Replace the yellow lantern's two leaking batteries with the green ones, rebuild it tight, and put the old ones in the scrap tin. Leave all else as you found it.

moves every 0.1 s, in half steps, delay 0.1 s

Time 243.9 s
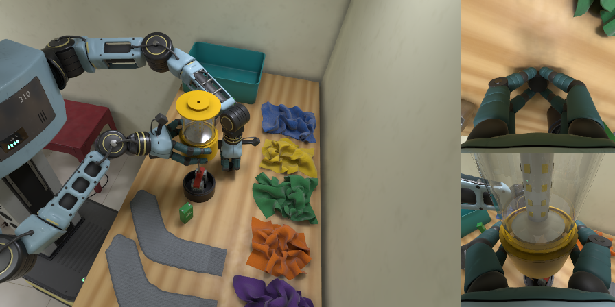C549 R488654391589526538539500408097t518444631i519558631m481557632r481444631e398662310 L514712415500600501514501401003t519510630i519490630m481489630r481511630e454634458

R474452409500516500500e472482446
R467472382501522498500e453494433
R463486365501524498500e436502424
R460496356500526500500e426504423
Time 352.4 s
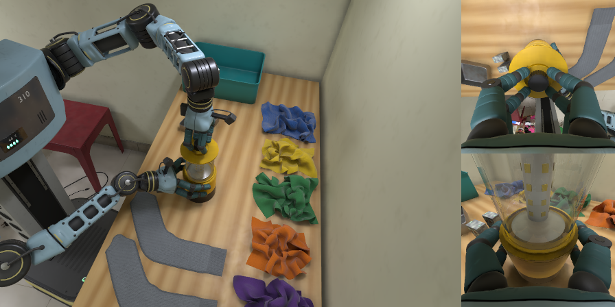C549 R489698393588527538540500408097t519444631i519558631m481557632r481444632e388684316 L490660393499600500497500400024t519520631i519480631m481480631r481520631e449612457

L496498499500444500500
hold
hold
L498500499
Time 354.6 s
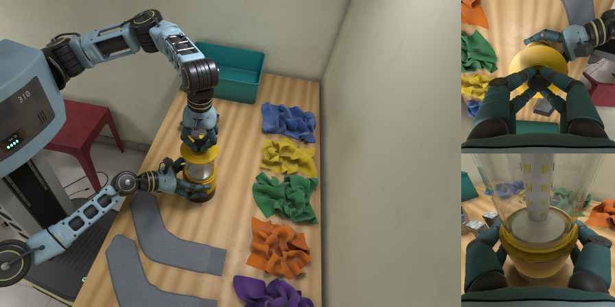C549 R489698393588527538540500408097t519444631i519558631m481557632r481444632e388684316 L490661393500600500404500528005t519510630i519489631m481490631r481511631e451617458

L498496499500642500500
L496496501500640500500
L496496501500640500500e503506497
L496496499500640500500
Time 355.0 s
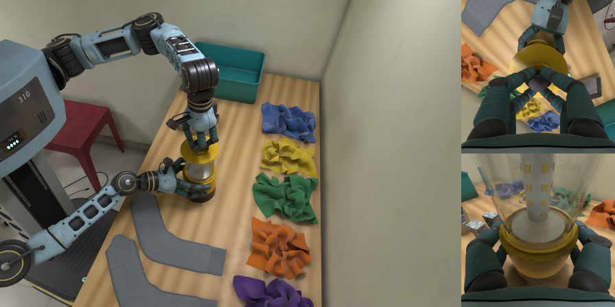C549 R489698393588527538540500408097t519444631i519558631m481557632r481444632e388684316 L490661393500600500455500589005t519510630i519489631m481490631r481511631e451619458

L496496499500642500500
L496496499500628500500
L498496501500606500500
L498496501500584500500e502502494
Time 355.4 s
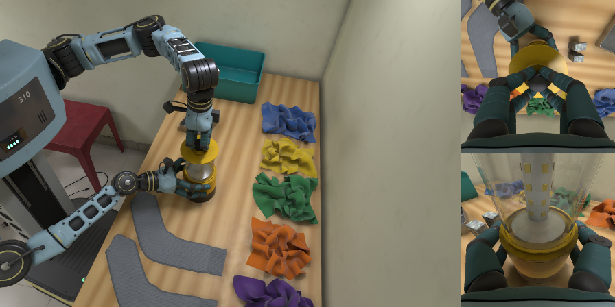C549 R489698393588527538540500408097t519444631i519558631m481557632r481444632e388684316 L490661393500600499530501595005t519510630i519488631m481491631r481511631e452621458

L496496501500572500500
L496496501500566500500
L498496501501566498500
R498498499500500500500 L498498499500494500500t499493498i500515494m500511495r500486494
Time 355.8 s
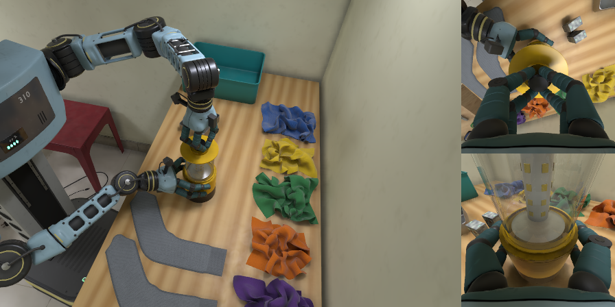C549 R489698393588527538539500408097t519444631i519558631m481557632r481444632e388684316 L490661393499600499567501574004t520508630i519488631m481494630r481510631e452621458

hold
hold
hold
hold
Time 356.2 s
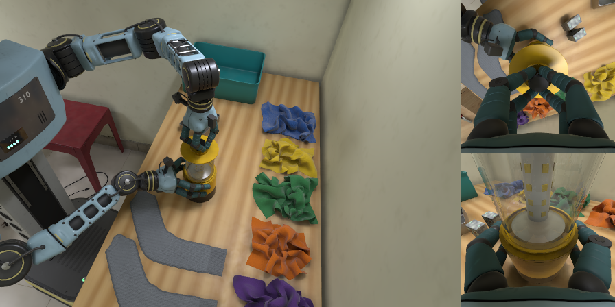C549 R489698393588528538539500408097t519444631i519558631m481557632r481444632e388684316 L490661393499600499562501579003t520509631i519489631m481493630r481508630e452621458

L496498501500514500500
L496498501500530500500
L496498501501542498500e501500498
L498498501501546498500t498492496i500515493m500512494r500486493
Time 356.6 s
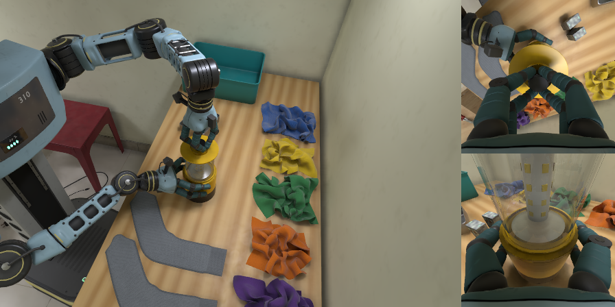C549 R489698393588527538540500408097t519444631i519558631m481557632r481444632e388684316 L490661393499600499569501572002t520507630i519489631m481493630r481509631e452622458

Rt499535500i501454498m501458498r501542498 L498498501501548498500
Ri501454498m501458498r501542498 L498498499500546500500
Ri501454498m501458498r501542498 L496498499500538500500
L496498499500528500500
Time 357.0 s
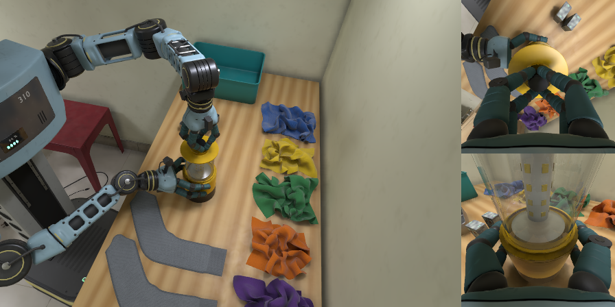C549 R489698393589528537539500408097t518444631i519558631m481557632r481444632e388684317 L491661393499600500585501552001t521506629i519488631m481495630r481509631e452622458

L496498501500522500500
L498498501500518500500
L498498501500518500500
L498498501501518498500
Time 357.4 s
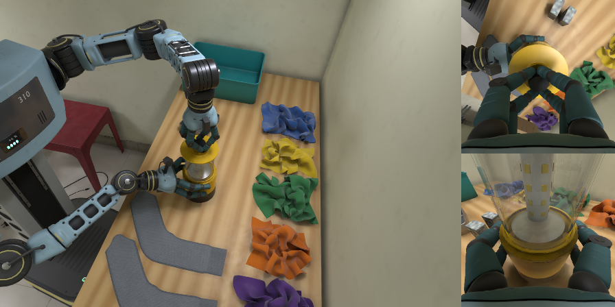C549 R489698393589528537539500408097t518444631i519558631m481557632r481444632e388684317 L490661393499600500591501541001t521506629i519489631m481495629r481509631e452623458

hold
hold
L496496499500504500500
hold
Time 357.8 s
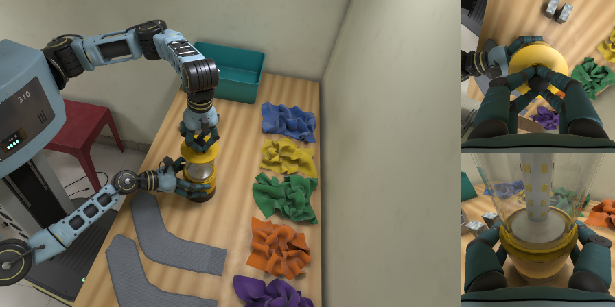C549 R489698393589528537539500408097t518444631i519558631m481557632r481444632e388684317 L490661393499600500593501536001t521505629i519489631m481496629r481509631e452623458

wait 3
Rt500518502i501477503m501478502r501521502 Lt499498499i500512495m500506497r500489495
Rt501500500i500500501m500499500r500499500 Lt499509501i500499498m500493500r500502499
Rt500498500i500502500m500502500r500498500 Lt499522502i500484500m500478502r500518501
Rt500496500i500503500m500504500r500496500 Lt498525502i500480500m500472502r500523500
Rt500492500i500505500m500506500r500492500 Lt497523501i500480500m500470502r500521500
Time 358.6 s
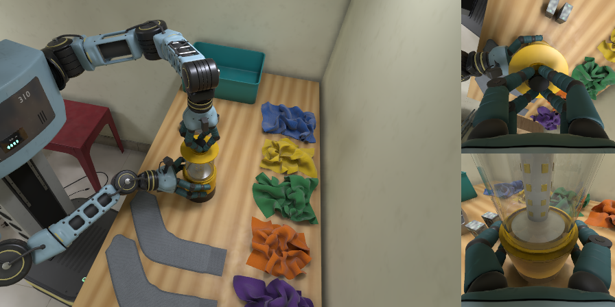C549 R489698393589528537539500408104t519441631i519561631m481559631r481442631e388684316 L491661393499600500594501535021t521518631i519481631m481488630r481517631e452622458

Rt500492500i500506500m500506500r500492500 Lt498510500m500481500r500512500
Ri500504500r500495500 Lt499503500i500496500m500494500
Rt500499500i500501500 Lr500501500
Lm500502500
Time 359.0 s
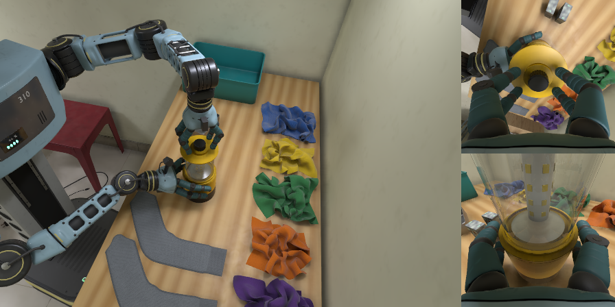C549 R489698393588528538539500408112t519434631i519566631m481566631r481434631e388684316 L490661393499600500594501535049t519533631i519467631m481466631r481532631e452622458

Lm500502500
L498490501e497488495
R498496499 L499472504500498500500
R490492497 L504456516500486500500
R479488492 L509444536500470500500
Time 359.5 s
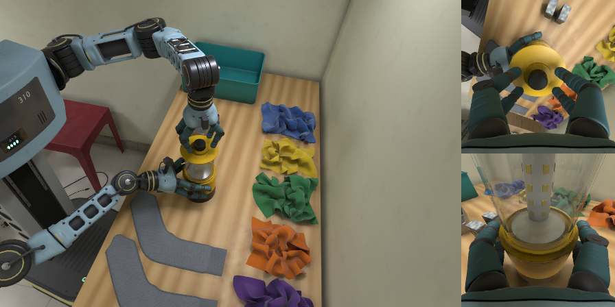C549 R489698393588528538540500408112t519434631i519566631m481566631r481434631e388684316 L491657394499600500593501537049t519533631i519467631m481467631r481532631e452620458

R463480483501500498500 L519454564500446500500
R444472476 L532478594500424500500
R430464470501498498500 L539516613500410500500
R422460466501498498500e457492440 L537550619502406499500e489524582
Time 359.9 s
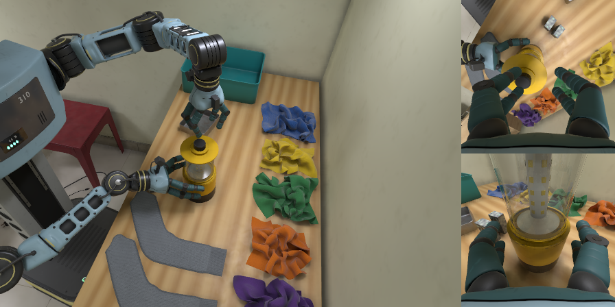C549 R481694389588527538540500408112t519434631i519566631m481566631r481434631e383684310 L496653407499600499573501569049t519533631i519467631m481467631r481532631e450620466

R424452466e461484441 L526580607502410499500e485534581
R430442468e470478446 L508602588502418501500e484540579
R441434473e480474455 L490618566500430500500e482546570
R454432479501500498500e489472464 L472630546500442500500
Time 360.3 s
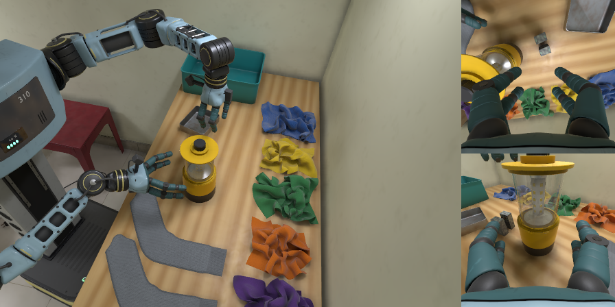C549 R470685384588526539540500408112t519434631i519566631m481566631r481434631e378681301 L499668423500600500532500595049t519533631i519467631m481467631r481532631e448626479

R468440487 L463628529500452500500
R479454492 L460616518500462500500
R487470494 L466590509500472500500
L476562506500482500500
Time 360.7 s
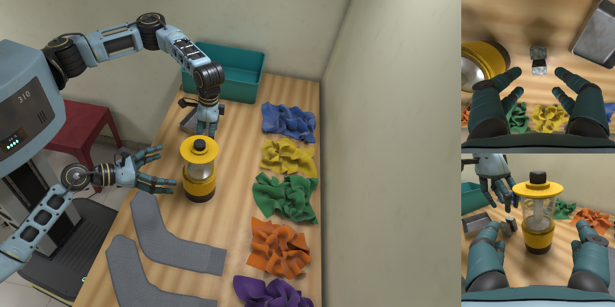C549 R465677383589526539540500408112t519434631i519566631m481566631r481434631e377678298 L493689427501600500507500600049t519533631i519467631m481467631r481532631e445633487

L482538503500488500500
hold
hold
hold
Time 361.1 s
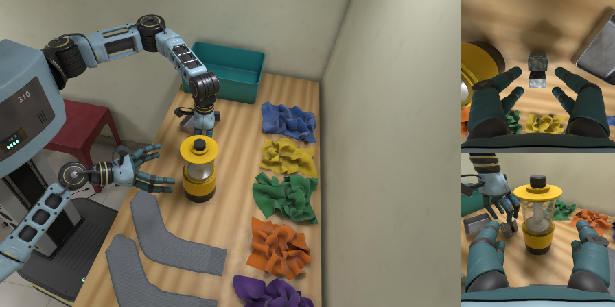C549 R465676382589526539540499408112t519434631i519566631m481566631r481434631e377678297 L491694428501600500502500600049t519533631i519467631m481467631r481532631e444635489

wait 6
L498502499
L499508498
L499518498
L501528498
